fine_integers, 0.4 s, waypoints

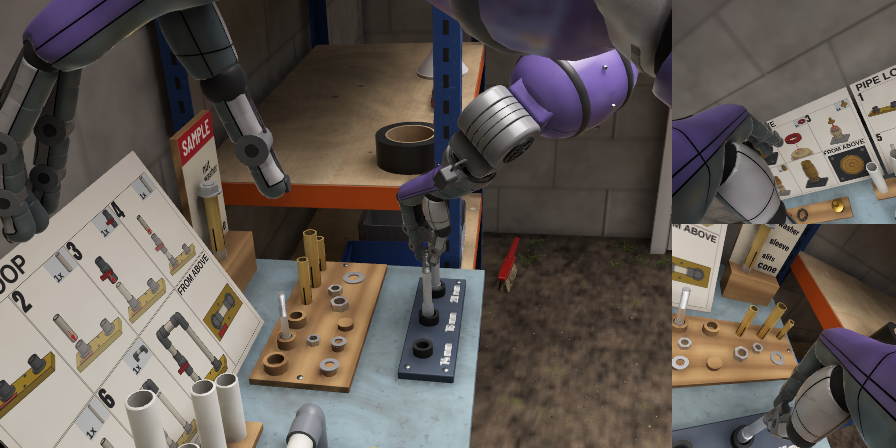R 379 -496 108, 0 0 -100, 56 -83 0, 1, tips 15 34 124, 17 55 126, 7 45 63, -11 43 56. L 603 4 448, 0 0 -100, -100 0 0, 96, tips 15 12 123, 21 -106 124, 4 -106 125, -13 -107 122. Base. Camera 527 356 597, -4 -89 -45, -99 8 -7
37862,-49570,10845,-30039,-9179,10,125,1516,3374,12402,1673,5493,12609,655,4506,6314,-1075,4275,5589,60252,355,44827,22205,-22193,-21,9600,1503,1197,12309,2112,-10564,12424,395,-10617,12530,-1257,-10691,12154,0,0,0

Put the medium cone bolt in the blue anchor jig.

37844,-49599,9904,-30042,-9183,27,0,1699,4527,12038,1842,4280,12176,655,4510,6308,-1077,4278,5581,60251,359,44824,22204,-22192,-22,9600,1503,1196,12310,2112,-10564,12424,396,-10617,12530,-1257,-10692,12154,2,-2,0
